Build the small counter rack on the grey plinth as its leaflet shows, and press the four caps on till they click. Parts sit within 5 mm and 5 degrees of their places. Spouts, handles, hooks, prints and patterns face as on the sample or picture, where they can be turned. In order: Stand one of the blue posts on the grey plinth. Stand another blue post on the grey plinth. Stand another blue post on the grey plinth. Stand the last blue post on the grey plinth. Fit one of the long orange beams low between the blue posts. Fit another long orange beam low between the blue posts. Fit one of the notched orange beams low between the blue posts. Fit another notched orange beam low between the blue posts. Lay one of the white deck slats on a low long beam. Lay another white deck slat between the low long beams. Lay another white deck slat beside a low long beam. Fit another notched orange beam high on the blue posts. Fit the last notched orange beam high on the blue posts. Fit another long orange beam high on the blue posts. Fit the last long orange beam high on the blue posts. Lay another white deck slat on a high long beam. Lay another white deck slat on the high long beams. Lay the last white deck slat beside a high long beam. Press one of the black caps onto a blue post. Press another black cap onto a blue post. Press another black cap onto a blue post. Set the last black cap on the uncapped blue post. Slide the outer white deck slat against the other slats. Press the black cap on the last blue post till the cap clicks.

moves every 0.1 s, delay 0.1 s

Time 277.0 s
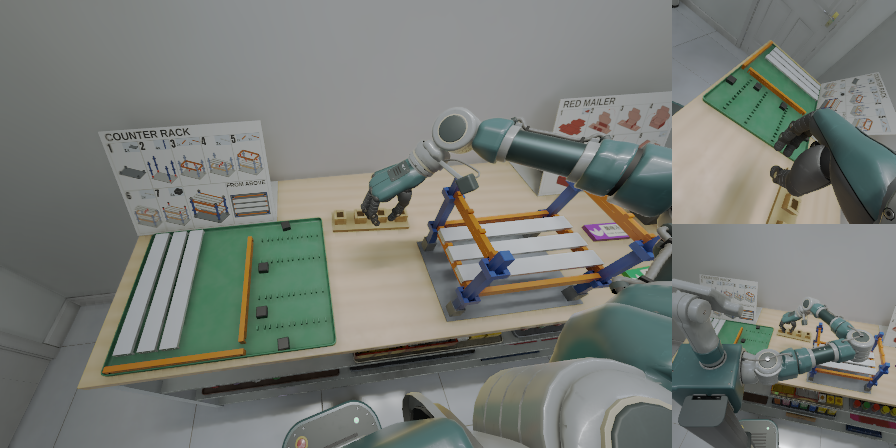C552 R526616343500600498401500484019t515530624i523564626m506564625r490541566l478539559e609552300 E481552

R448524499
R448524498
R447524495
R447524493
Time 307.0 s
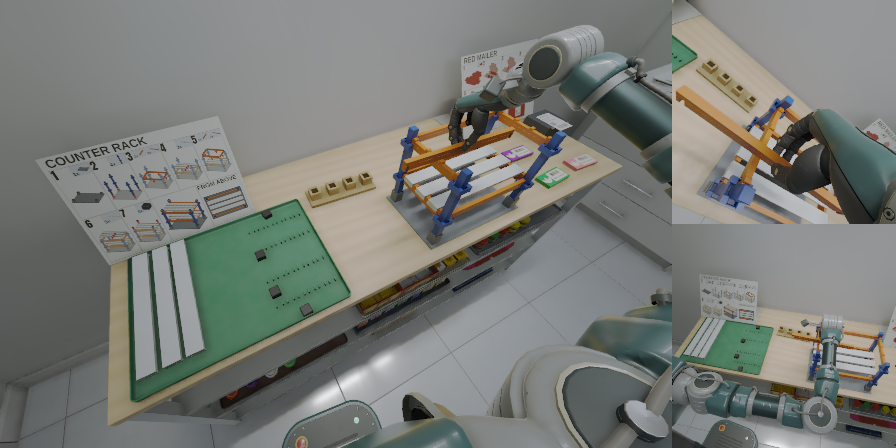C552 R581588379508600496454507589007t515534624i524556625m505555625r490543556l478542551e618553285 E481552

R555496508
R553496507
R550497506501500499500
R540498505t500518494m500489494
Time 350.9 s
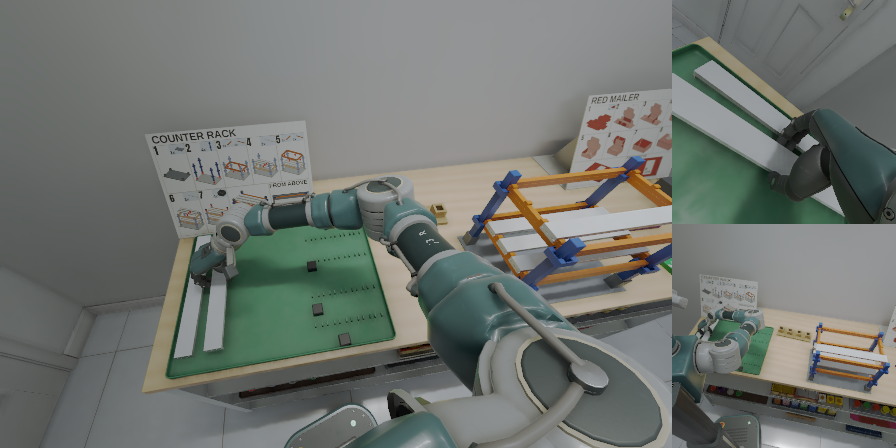C551 R428658330501600500402501479035t515522624i523572625m507572625r491540558l479540553e527584329 E474551

hold
Rr499501499l500501499
hold
R500500498
Rr500501499
R501500497e499498501
R501500497e499498501
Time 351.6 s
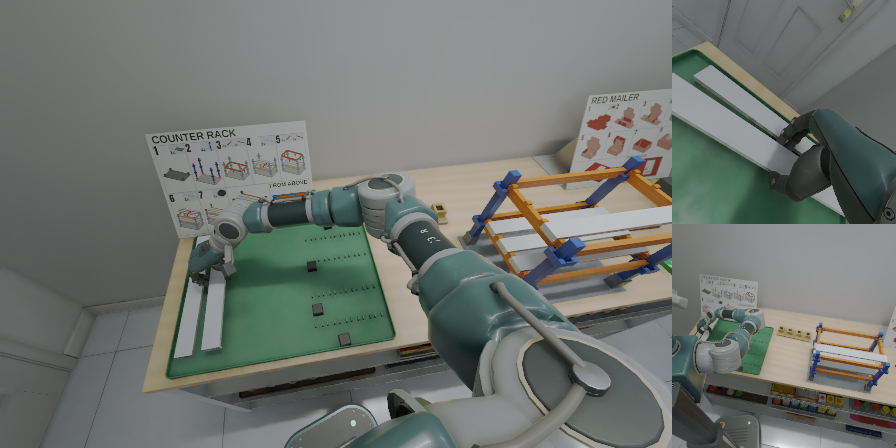C551 R428657330501600500402501479035t515522624i523572625m507572625r490542556l478541551e527583329 E474551

Re499499500
hold
R500500499
hold
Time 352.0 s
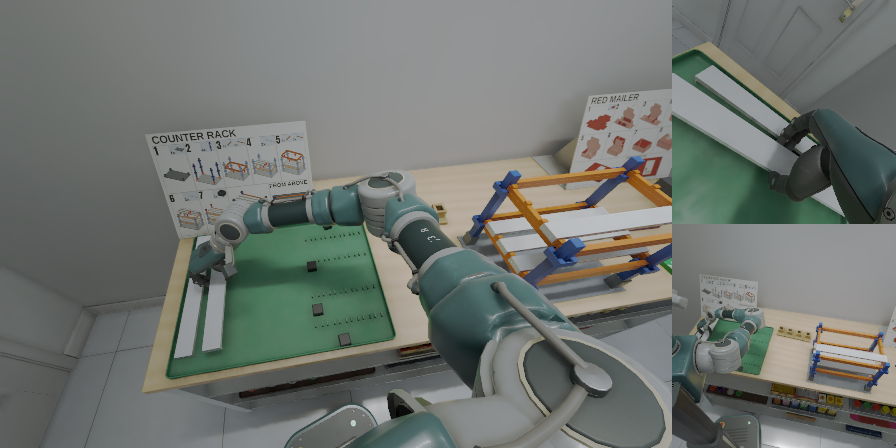C551 R428657329501600500402501479035t515522624i523572625m507572625r490542556l478541551e527583329 E474551

R500495498
R501488498
R508477499500502500500
R519469501500504500500
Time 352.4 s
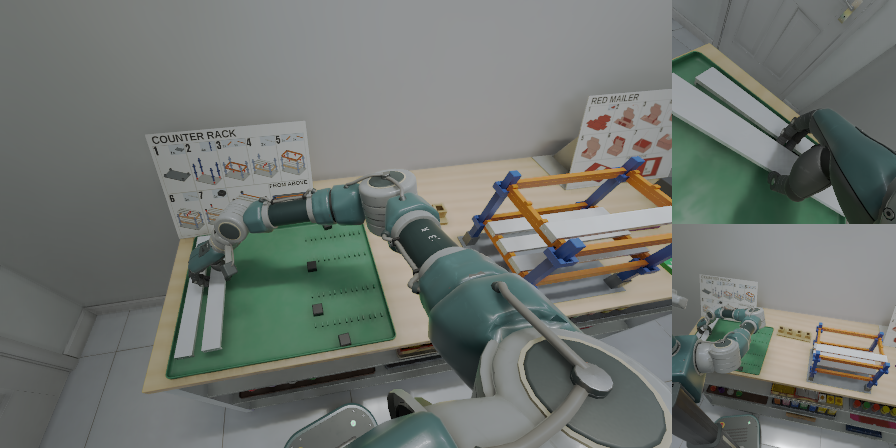C551 R429655329501600500402501479035t515522624i523572625m507572625r490542556l478541551e528582329 E474551

R534466502500506500500
R546471502500509500500e550479507
R553475503499511500500e554480503
R554476503499511500500e555481498
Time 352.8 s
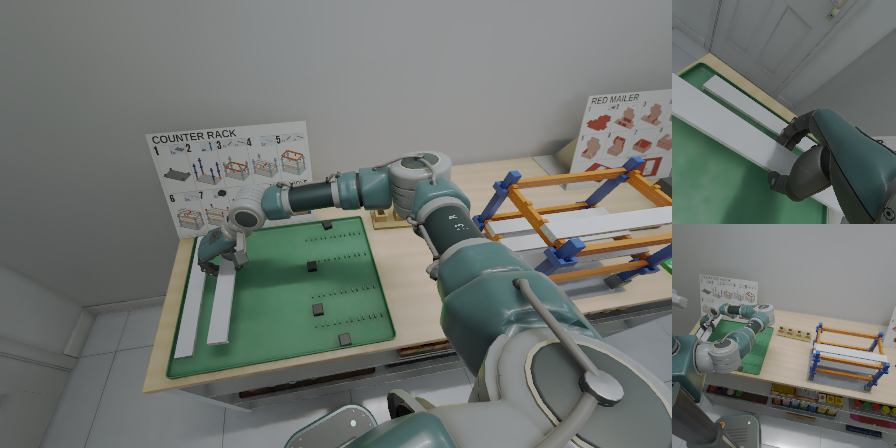C551 R444642331501600500401501490035t515522624i523572625m507572625r490542556l478541551e549572333 E474551

R553477503499510499500e556484493
R553477503500511499500e554484489
R553477504500511499500t500513498i500494499m499493499r500501500e553483485
R553476504500511500500
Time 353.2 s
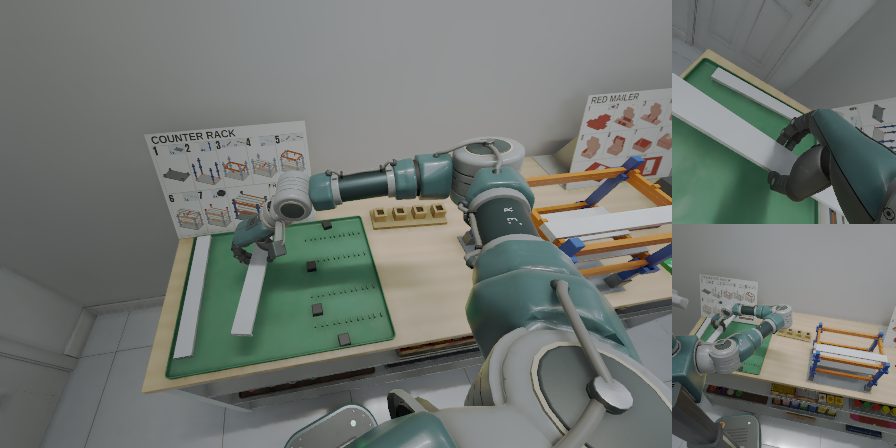C551 R465632333501600500400501505035t515522624i523572625m507572625r490542556l478541551e571565329 E474551

R554477503499511500500
R554477503500511499500
R553477504500511499500
R553477504500510499500
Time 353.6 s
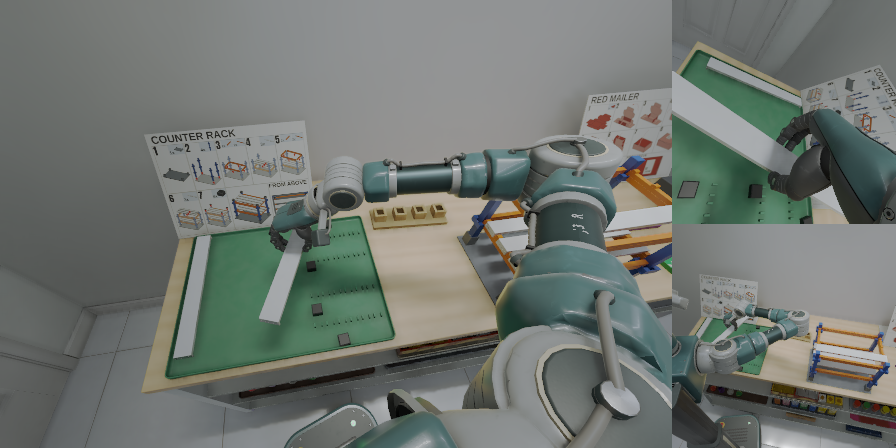C551 R487623335501600499402501521035t515522624i524572625m506572626r490543556l478541551e592559318 E474551

R553477504499510499500
R553476504499511500500
R553476503500511500500
R554476503500511499500
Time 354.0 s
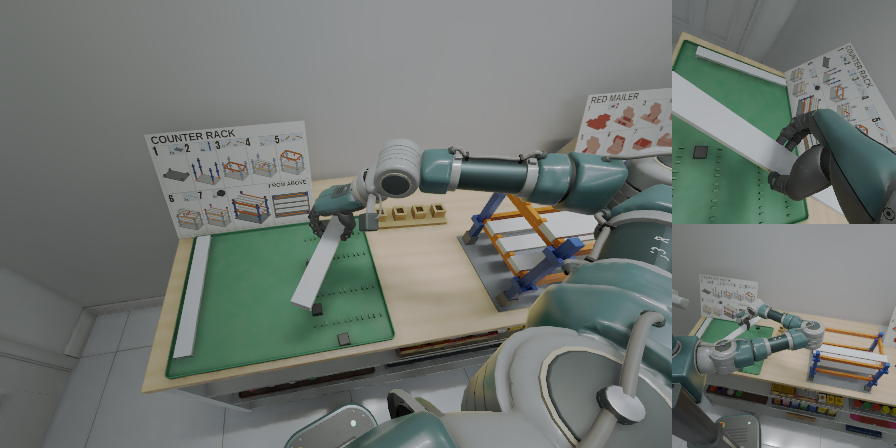C551 R506614337500600498406501534035t515522625i524572625m506572626r490543556l478541551e606556305 E474551

R553476504500511499500
R553477504500511500500
R553477504500511500500e522497451
R554476504500511499500e516500454
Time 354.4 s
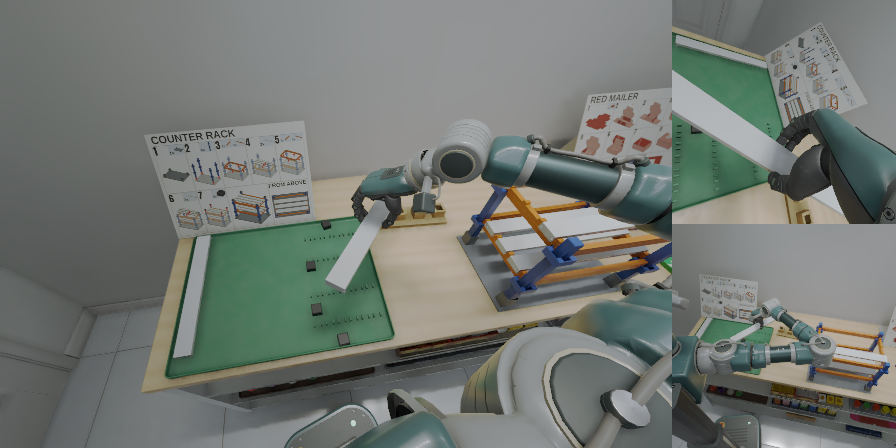C551 R531604339500600499413501550035t515522625i524572625m506572626r490543556l478541551e620551281 E474551

R554476504500511499500e512502457
R554476504500511500500e509502459
R552477503500511500500
R550478503500511500500
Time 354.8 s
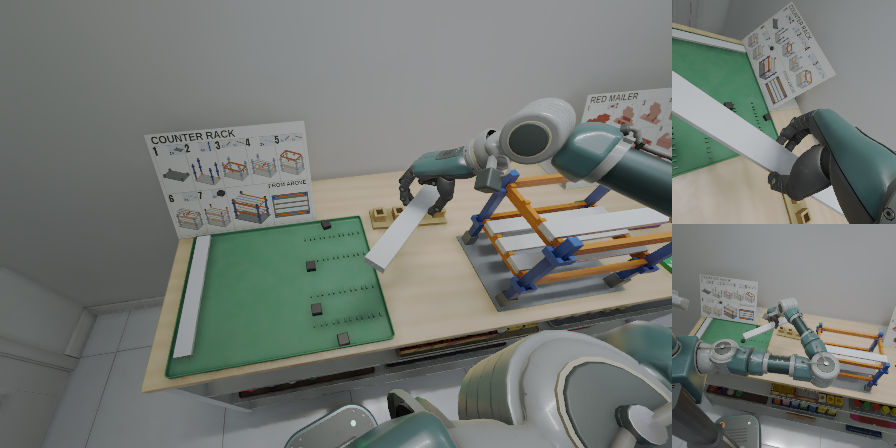C551 R550596341500600499421500561035t515522625i524572625m506572626r490543556l478541551e624552268 E474551

R544484503500509499500
R537490503499508499500
R538496503499508499500
R545498504500509500500e500504482
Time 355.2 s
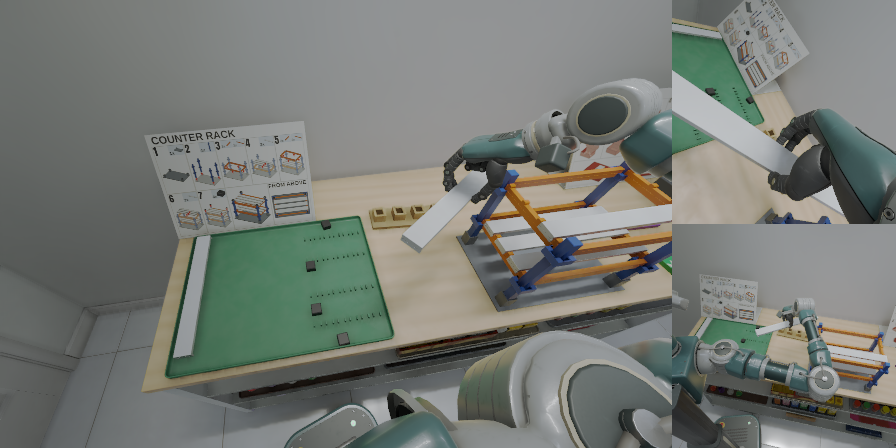C551 R570589343499600498431501572035t515522625i524572625m506572626r490543556l478541551e625552256 E474551

R553500504500511500500e500506482
R557502504500512500500
R558503504500512499500
R558503504500512499500
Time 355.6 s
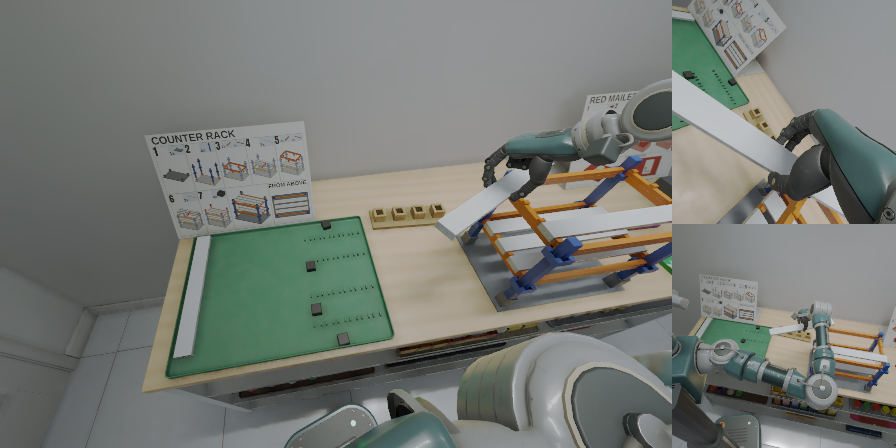C551 R589589345499600498441501581035t515522625i524572625m506572626r490543556l478541551e625554250 E474551

R557503505500512499500
R557503505500512500500e500502500
R557503505500512500500e500504503
R557503505500512500500e500504506
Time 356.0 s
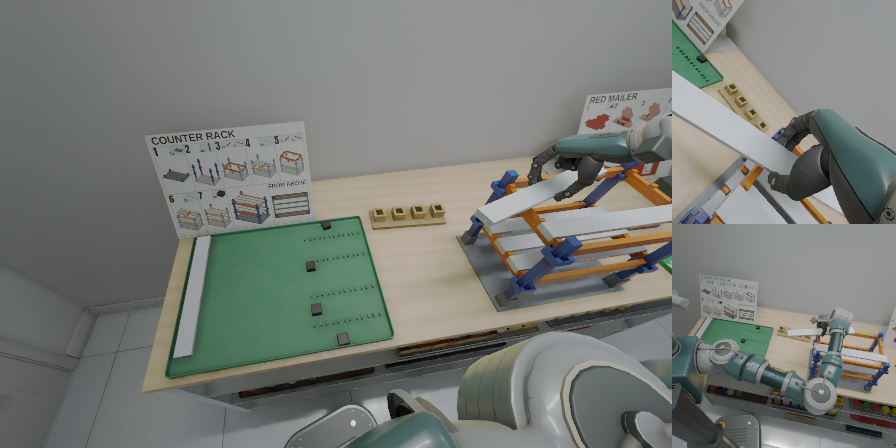C551 R616591347498600498457501590035t515522625i524572625m506572626r490543556l478541551e625554248 E474551

R557502505500512499500
R557503505500512499500
R552504504500511499500
R543506503500510499500
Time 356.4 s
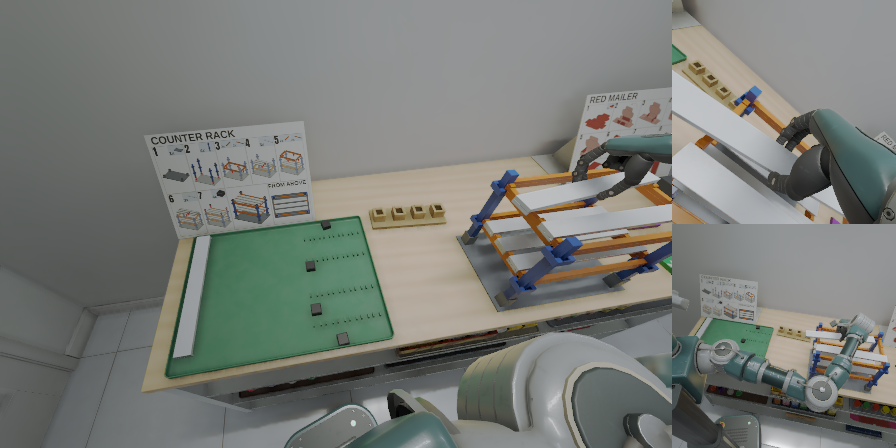C551 R637592349498600498471501596035t515522625i524572625m506572626r490543556l478541551e625554251 E474551

R528509502500507499500
R513512501
R503509500
R499504500
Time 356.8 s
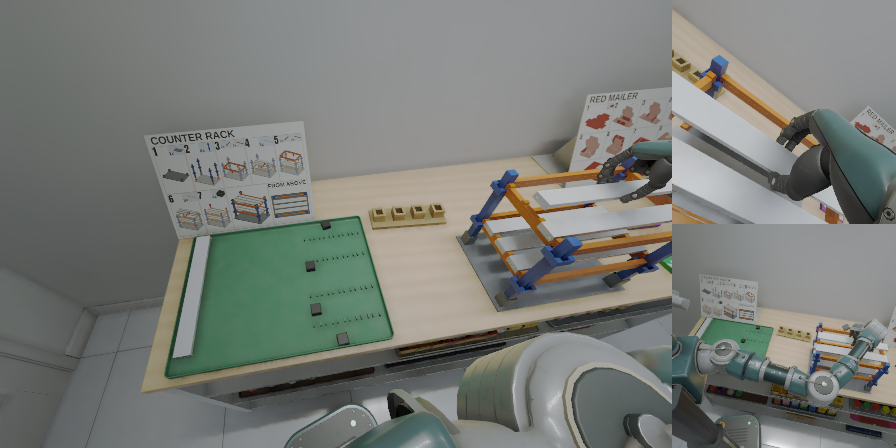C551 R650596350498600498481501598035t515522625i524572625m506572626r490543556l478541551e624555254 E474551

hold
hold
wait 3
R497499501
hold
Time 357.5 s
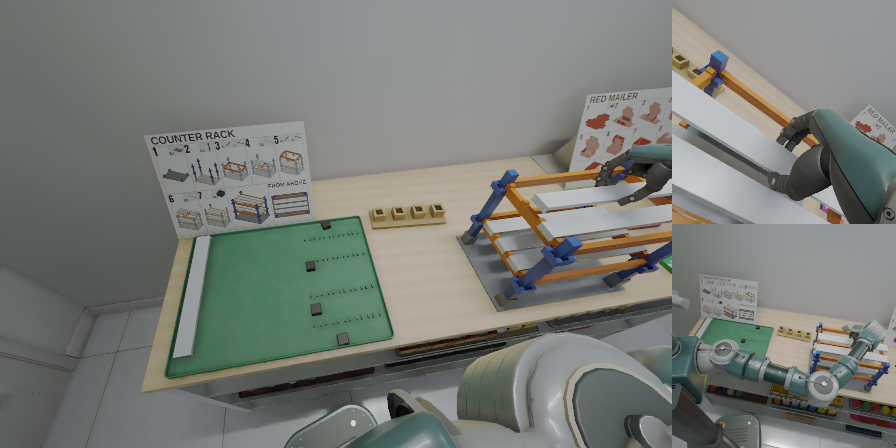C551 R650597351498600498481501598035t515522625i524572625m506572626r490543556l478541551e625555254 E474551

hold
hold
R496502499501501497500
R493506499502501495500
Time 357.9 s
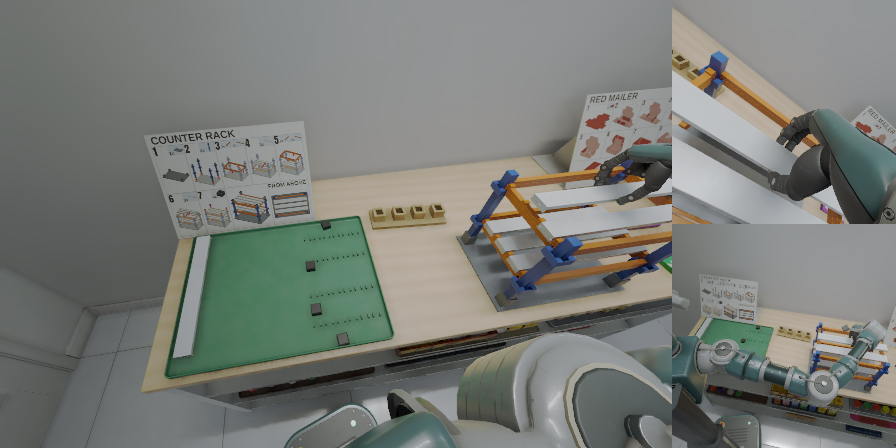C551 R650597351498600498481501598035t515522625i524572625m506572626r490543556l478541551e625555255 E474551

R494508499502501495500
R497508500
R500506500
R501504500
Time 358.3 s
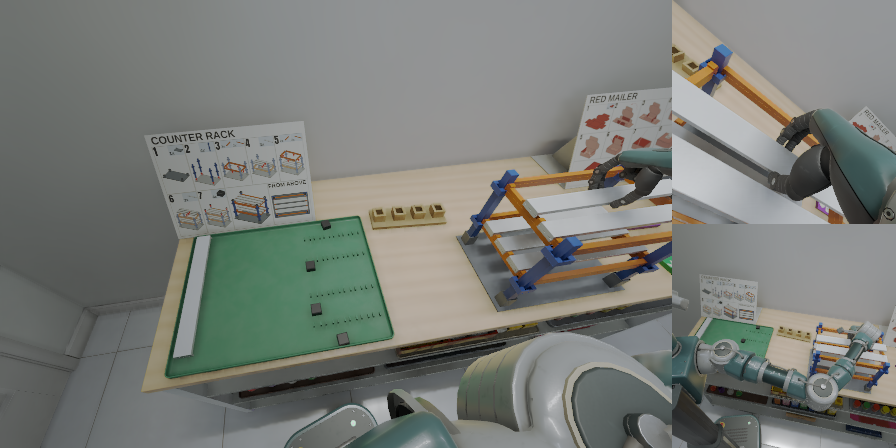C551 R649600351504600501482500598035t515522625i524572625m506572626r490543556l478541551e625555252 E474551

R501502500500500501500
R500503500
R499503500500500502500
R498503500t501513497m500492497
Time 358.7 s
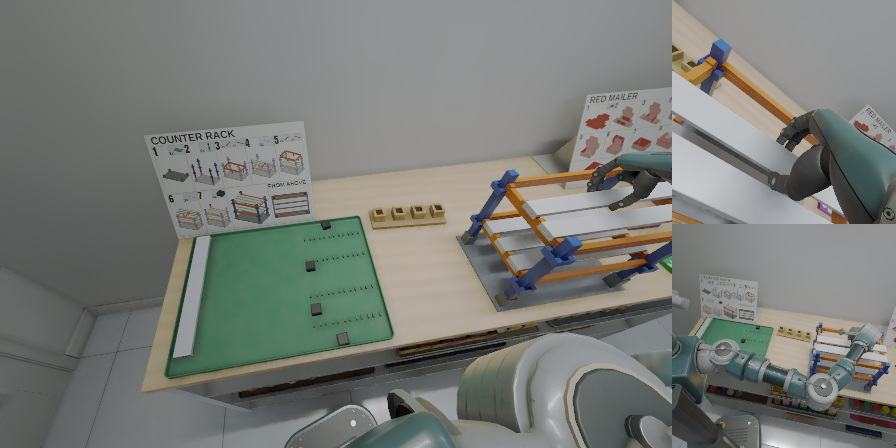C551 R650602351503600501482500598035t515522625i524572625m506572626r490543556l478541551e625555252 E474551

hold
hold
hold
Rt500507499i500497500m500496499
Rt500501500i500501500m500500501
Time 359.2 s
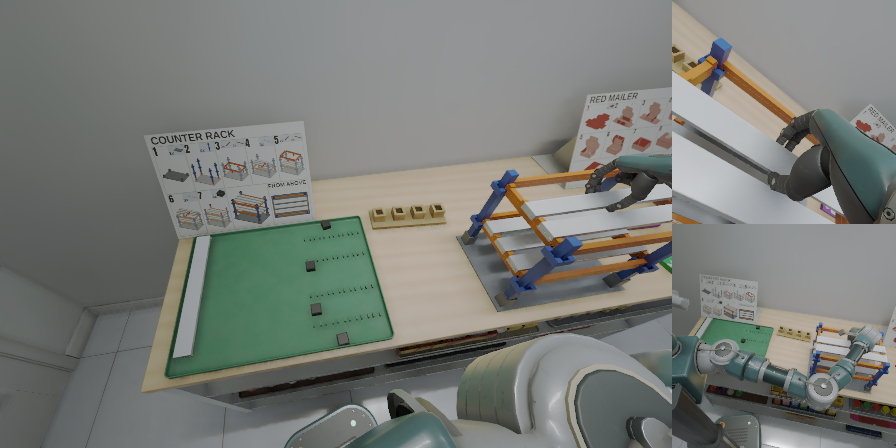C551 R650603351502600501482500598035t515522624i524572625m506572625r490543556l478541551e625556252 E474551

Rt500499500m500501500
Rt500499500i500502500m500501500
Rt500498500i500502500m500502499
Rt500497500i500503500m500503500
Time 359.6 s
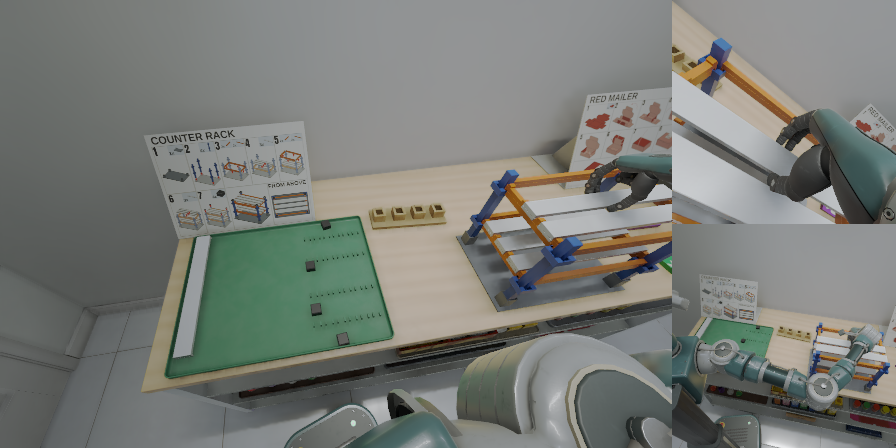C551 R650603351502600501482500598039t515520625i524574625m506574626r490543556l478541551e625556252 E474551

Rt500497500i500501500
Rt500497500m500501500
Rt500497500
hold
R498498499t500497500
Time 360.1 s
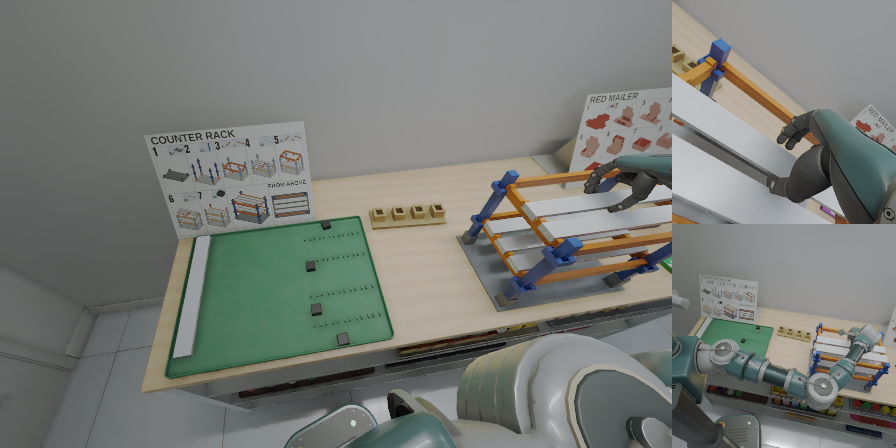C551 R650603351502600501482500598043t515518624i524576625m506576625r490543556l478541551e625556252 E474551

R498494499
R499490499
R499486500
R495482500500499500500t500494500i500503500m500504500r500499502l500499502
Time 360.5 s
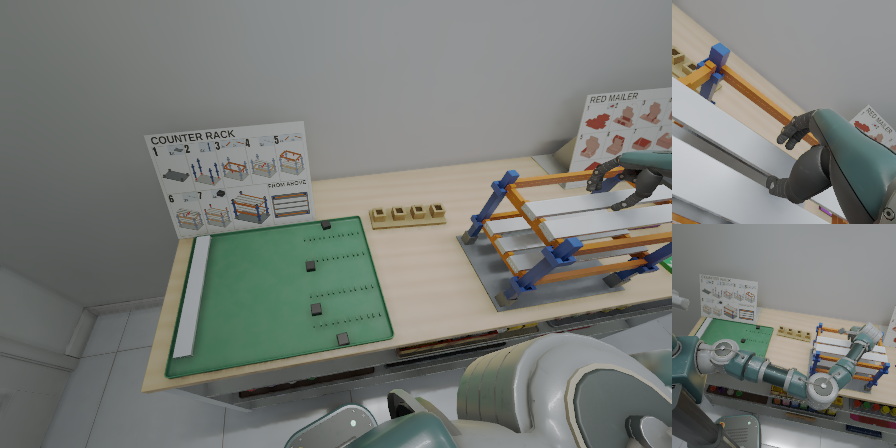C551 R650600351502600501482500598044t515517624i524576625m506576625r490543556l478541551e625555252 E474551

R488477500500498500500t500497500i500504500r500500504l500499503
R475479501500496500500t500499500r500499504
R459487502500493500500r500497504l501499505
R447494503500490500500r500498504
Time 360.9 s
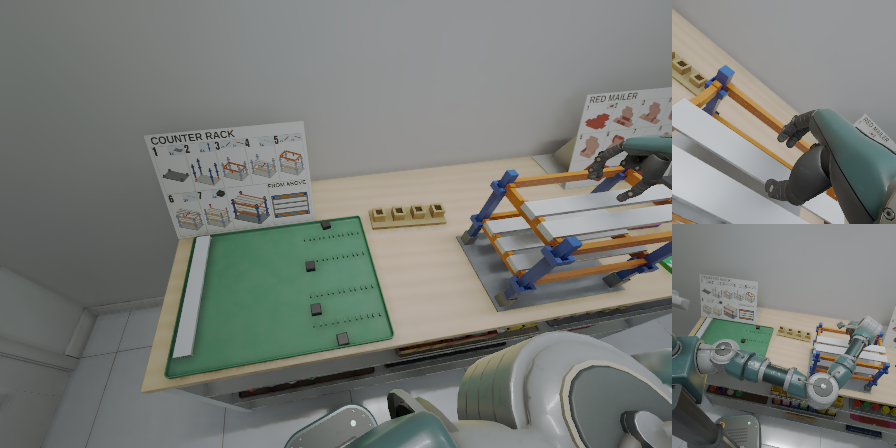C551 R643593352502600501478500598051t515513624i524579625m506580625r490542560l478540554e625554252 E474551

R442497504500489500500r500499505l501499504e500502502
R441498504499489501500l500500502e500503504
R440499504499489501500
R443500503500489501500l500500501
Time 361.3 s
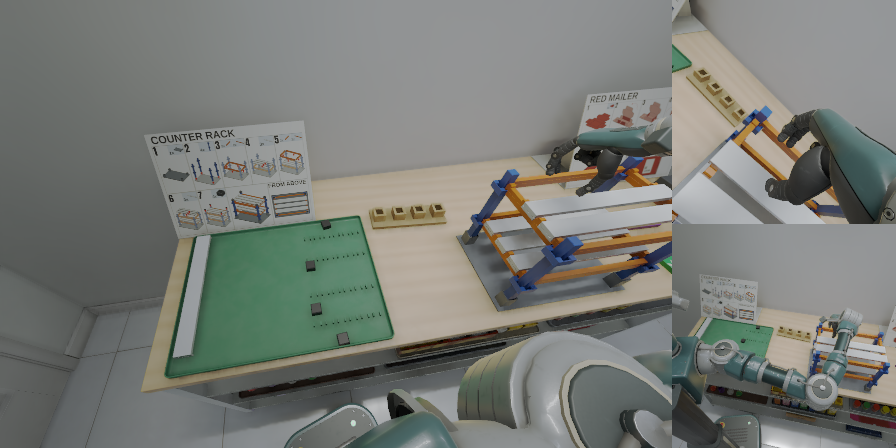C551 R617591353501600500462500592051t515514624i524579625m506580625r490540566l479539559e625553252 E474551

R447500503500490500500
R450504502500491500500
R450510503500491501500
R448515502500490501500
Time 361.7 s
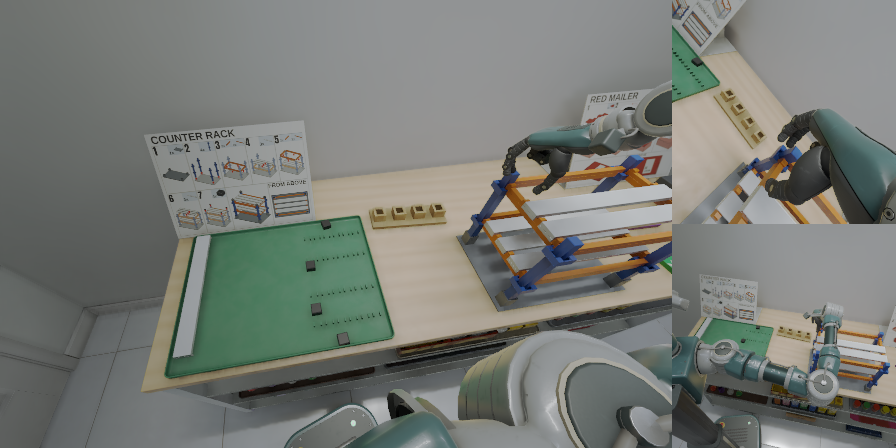C551 R597593355501600500450500586051t515514624i524579625m506580625r490540566l479539560e625552255 E474551

R445518500500490500500e500502518
R444518499500490500500e500502519
R443518498500489501500e498501522
R443519497500489501500e497499525
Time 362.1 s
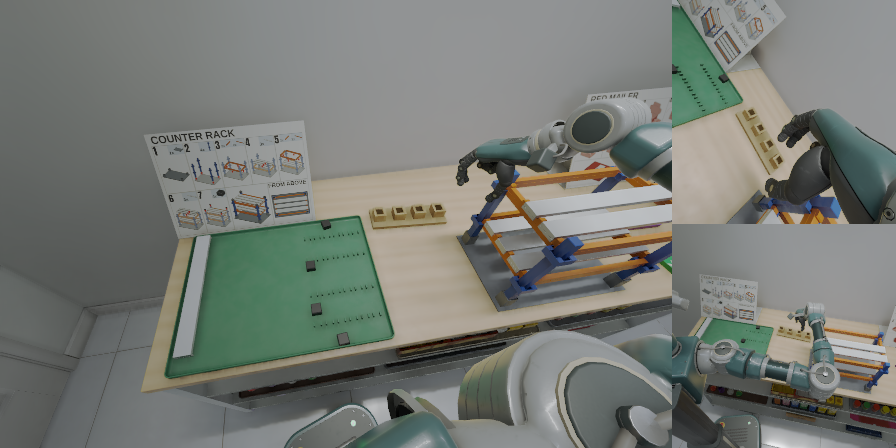C551 R575601355501600500438500578051t515514624i524579625m506580625r490540566l479539560e624552263 E474551

R443520497500489500500e496499528
R444519497500490500500e494500531
R444519497500490500500
R443518496500489500500
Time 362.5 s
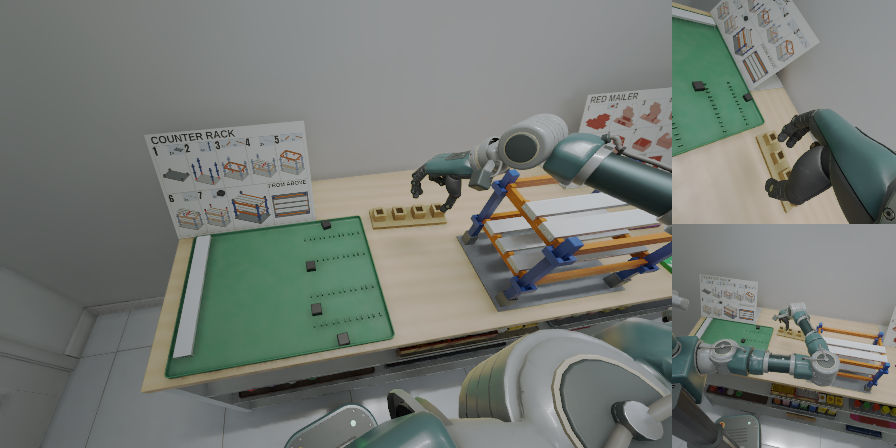C551 R553609353501600500427501568051t515514624i524579625m506580625r490540566l479539560e622552276 E474551

R443518496500489500500
R443519495500489500500
R444519495500490501500
R444518493500490501500
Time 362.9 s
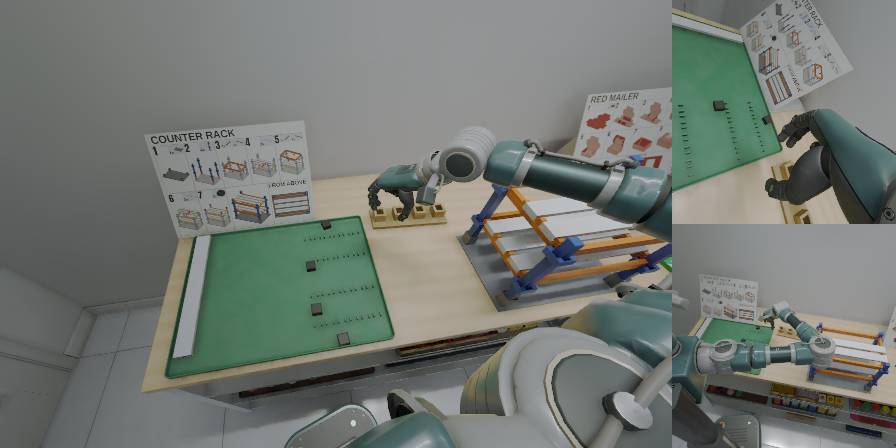C551 R533616352501600500418501557051t515514624i524579625m506580625r490540566l479539560e617553288 E474551

R445518491501490500500
R445518490501489500500e471506540
R444519490500489500500e467506540
R444518491500489500500e463508539
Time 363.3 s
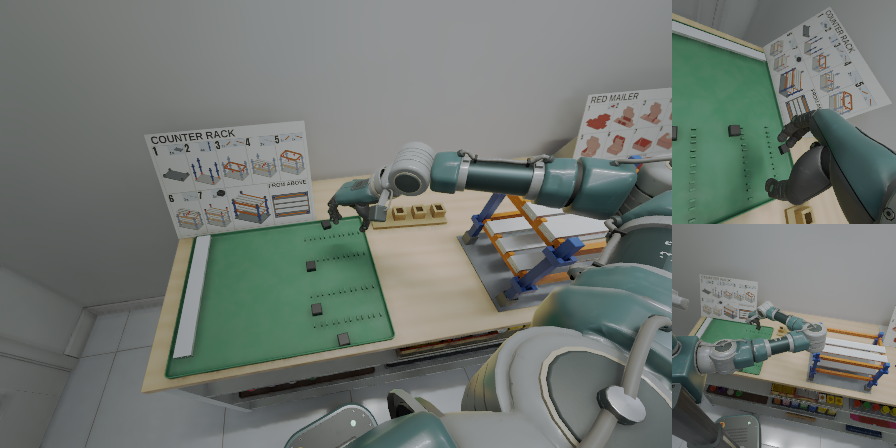C551 R511624349501600500411501545051t515514624i524579625m506580625r490540566l479539560e606556305 E474551

R444519489500490500500e461510536
R445518490500490501500
R445518490500490501500
R445518489500490500500
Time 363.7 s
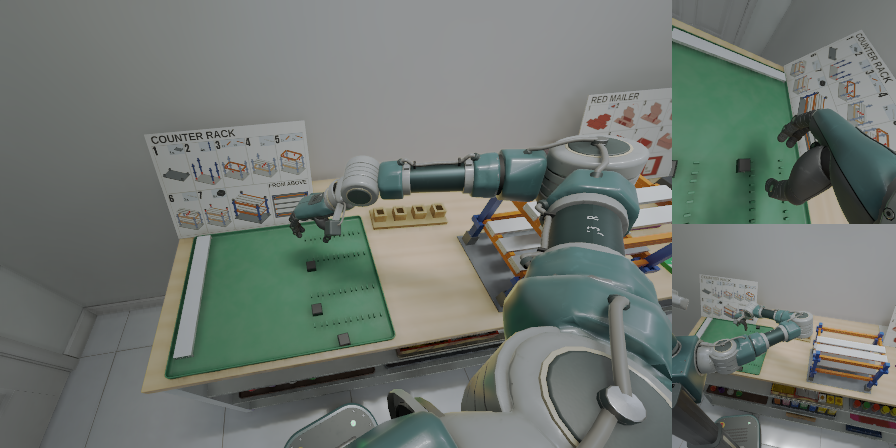C551 R488631346501600500405501531051t515514624i524579625m506580625r490540566l479539560e590559320 E474551

R445518488501489500500
R445518487500489500500
R446518486500490501500e450513516
R446517485500490501500
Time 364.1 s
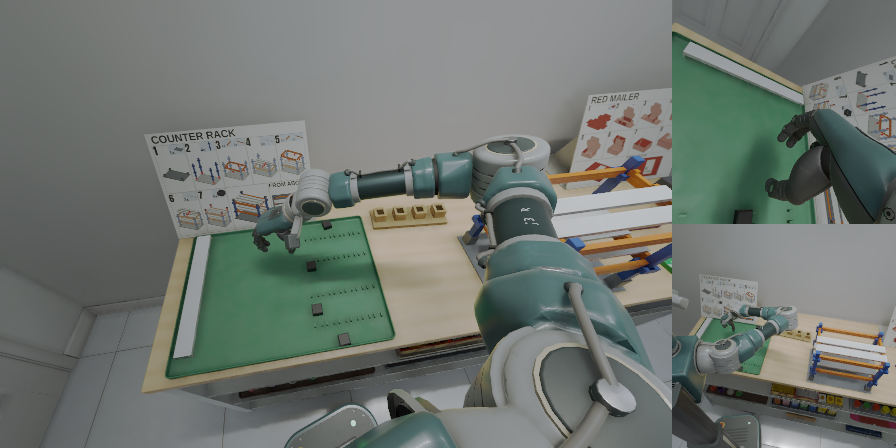C551 R464640341501600499401501514051t515514624i524579625m506580625r490540566l479539560e564567331 E474551

R447518485501490500500
R446518485500490500500
R446518485500490500500
R446518485500490501500e446515497
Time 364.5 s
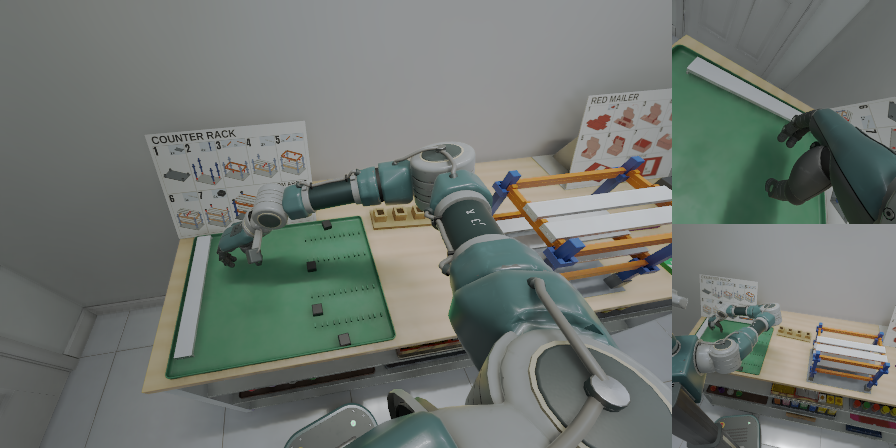C551 R442648335502600499400502500051t515514624i524579625m506580625r490540566l479539560e542574333 E474551

R446518485501490501500e444515493
R449517485501490500500e445515489
R453516486500491500500
R464513490500493500500
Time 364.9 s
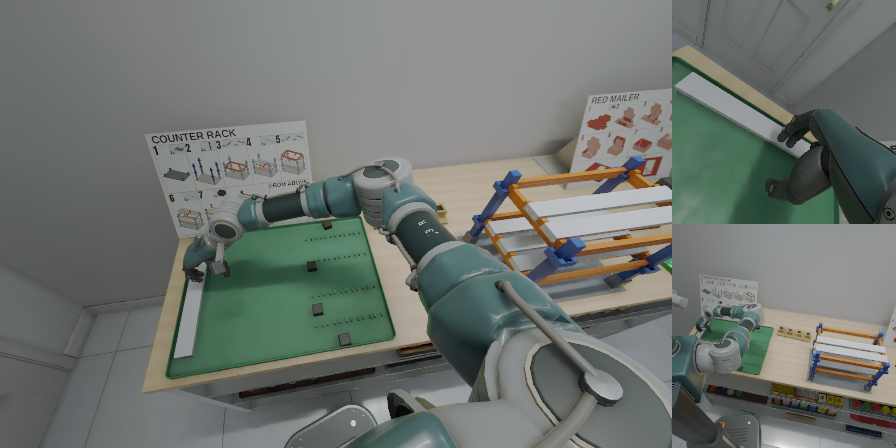C551 R422655330502600499401502486051t515514624i524579625m506580625r490540566l479539560e521579329 E474551

R479513493
R492509497501499501500
R499505498
hold
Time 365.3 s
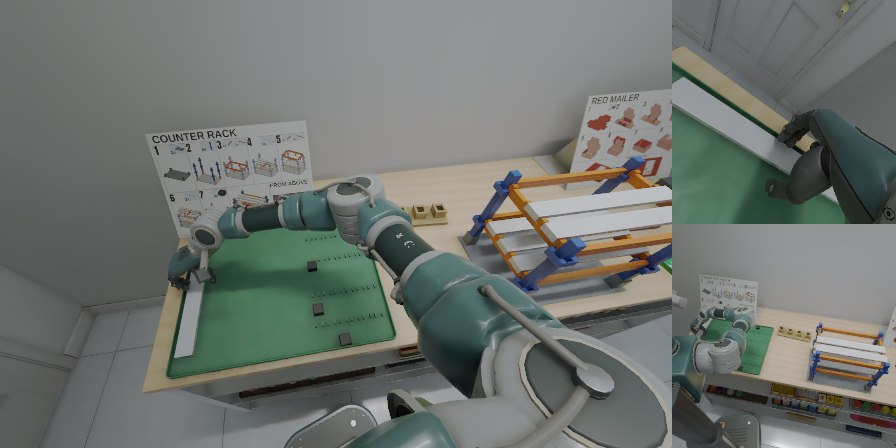C551 R416659328501600500402501482051t515514624i524579625m506580625r490540566l479539560e515583325 E474551

hold
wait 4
R501500498
hold
hold
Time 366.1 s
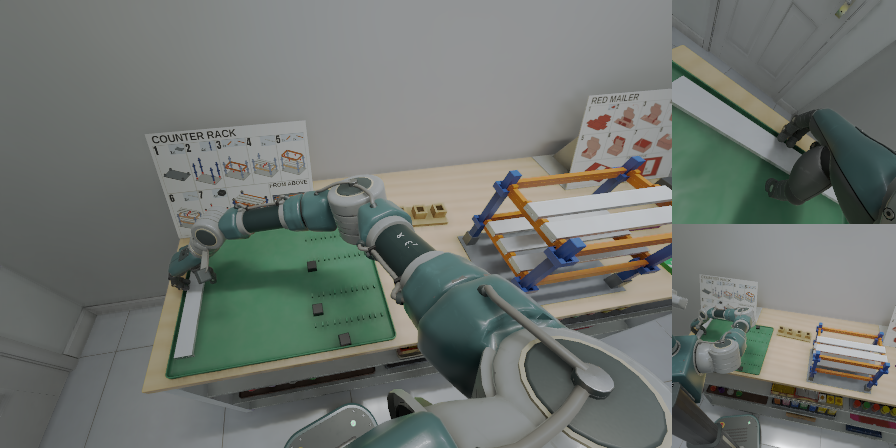C551 R416659328501600500402501482051t515514624i524579625m506580625r490540566l479539560e515583326 E474551

hold
R493501497
R487503496
R489506496
R495508498
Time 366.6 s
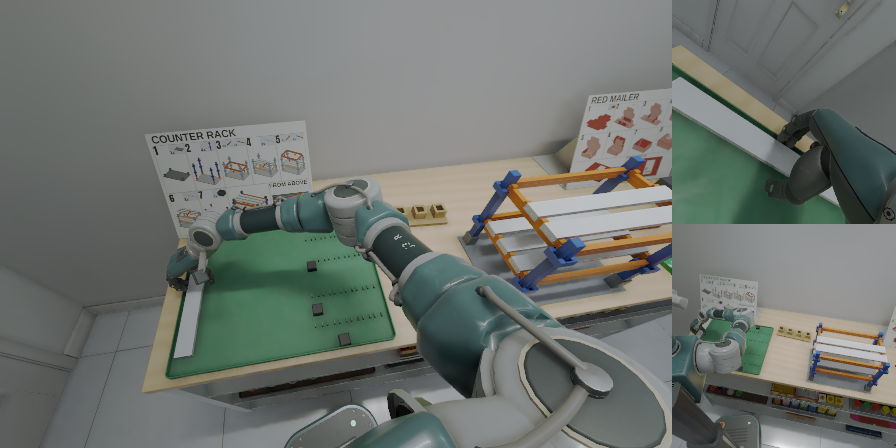C551 R413660327501600500402501482051t515514624i524579625m506580625r490540566l479539560e511584324 E474551

R500506499
R501503499
R503501499
R506501499
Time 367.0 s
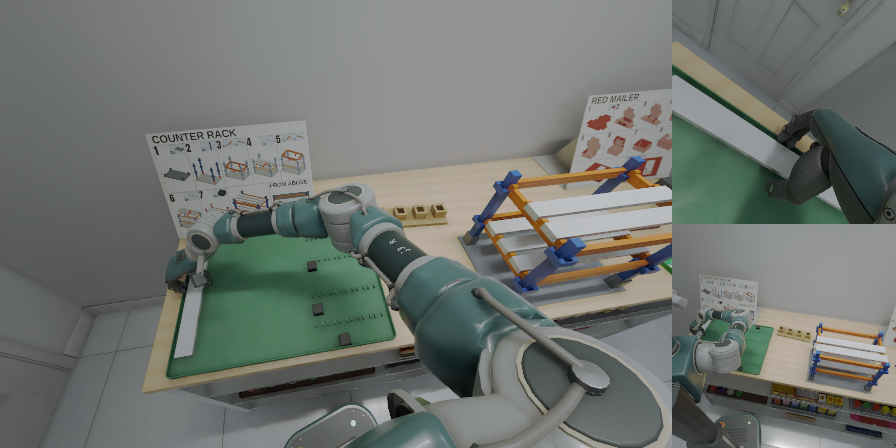C551 R413663327501600500402501482051t515514624i524579625m506580625r490540566l479539560e511586323 E474551

R510502500
R512503501
R510504501
R505503500
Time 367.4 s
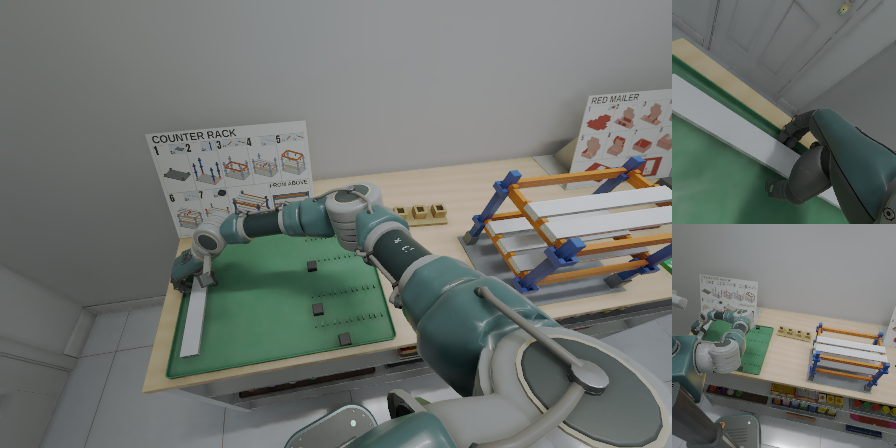C551 R417663328501600500402501482051t515514624i524580625m506580625r490540566l479539560e515586324 E474551

R499502498
R496500498
hold
R498499498
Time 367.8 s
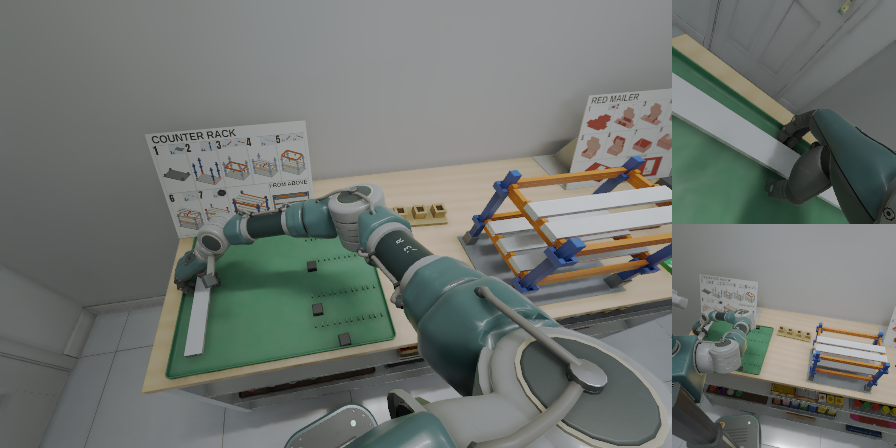C551 R417664328501600500402501482051t515514624i524579625m506580625r490540566l479539560e515587324 E474551

hold
Rt500505500i500495500m500495500
hold
Rt500505500i500495500m500495500
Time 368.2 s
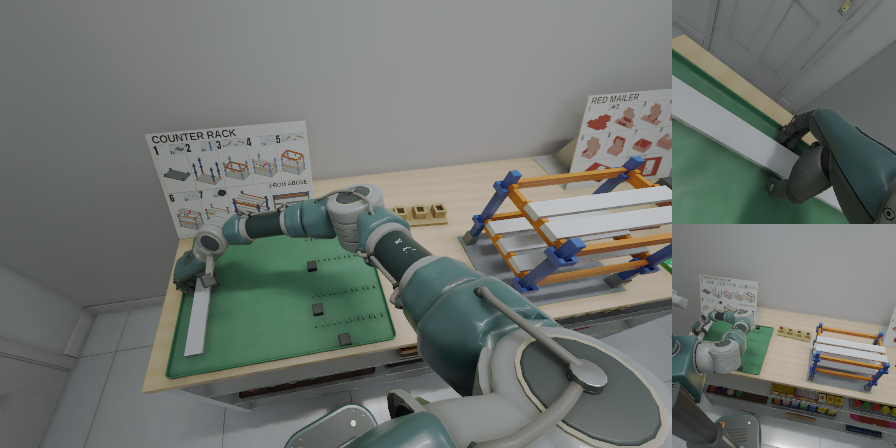C551 R417664328501600500402501482046t515516625i524577625m506577625r490540566l479539560e514587324 E474551

Rt500504500i500495500m500495500
Rt500504500i500495500m500495500
Rt500504500i500495500m500495500
Rt500502500i500499500m500499500
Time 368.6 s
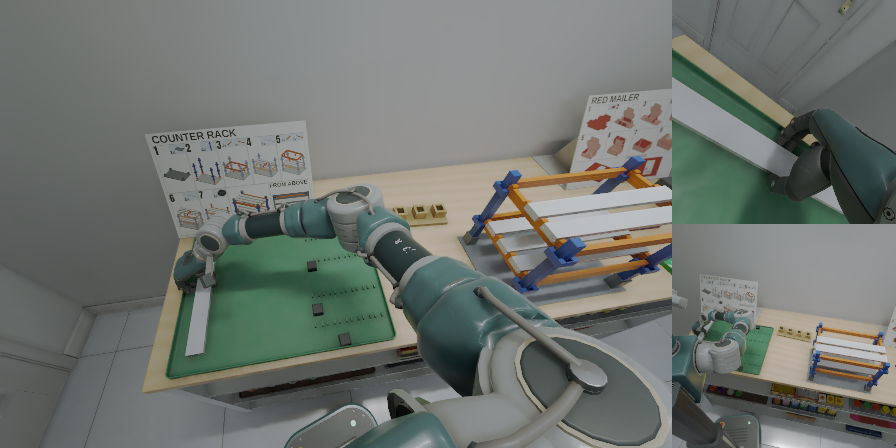C551 R417664328501600500402501482037t515519625i524571626m506571626r490540566l479539560e514587324 E474551

Rt501508498i499497499m500497498r500500499l500500499
Rt501514497i499495499m500495498r500500497l501500497
R500500499t501515497i499493499m500493498
R500499499t501515497i499492498m500492498r500500497l501501497
R500497498r500500497
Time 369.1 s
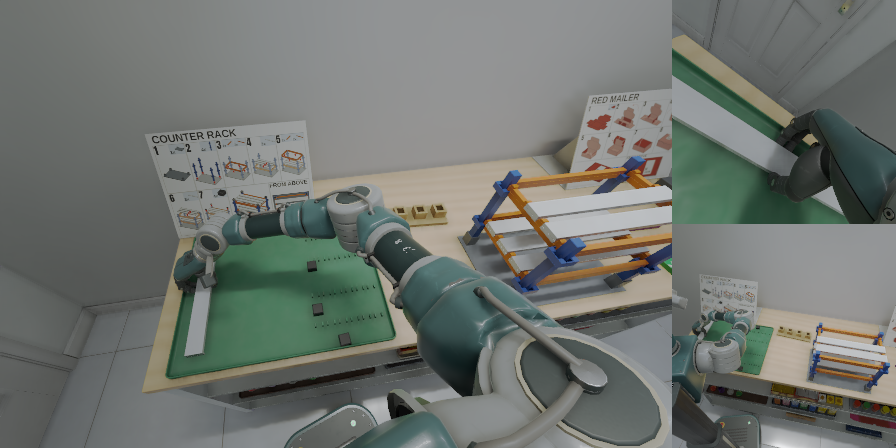C551 R417664328501600500402501482035t515521624i524571626m507571625r490540563l479539557e514587324 E474551

R500494498r500500497l500500498
R500490499m499493498r500500497l500500498e500493503
R500485499e500489505
R500480499r500501497l500501498
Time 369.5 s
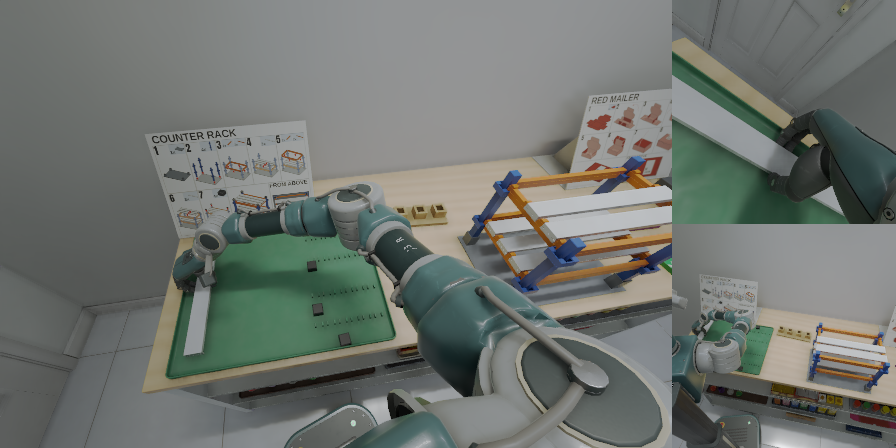C551 R417662328501600500402501482035t515521624i524570625m507571625r490540560l479540555e515585325 E474551

R500483498
R500490499
Rr499501499l500501498
hold
